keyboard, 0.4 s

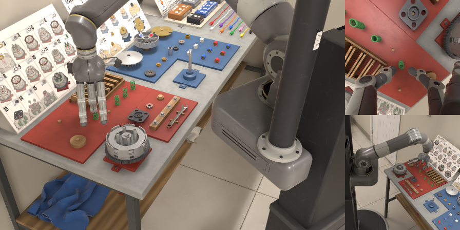R -253 786 1071, 2 100 -7, 17 -7 -98, 29, tips 0 -27 176, 30 125 157, 0 25 178, -30 124 157. Base. Camera 862, 0 61 79, 100 -1 0

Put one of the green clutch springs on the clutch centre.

> f5
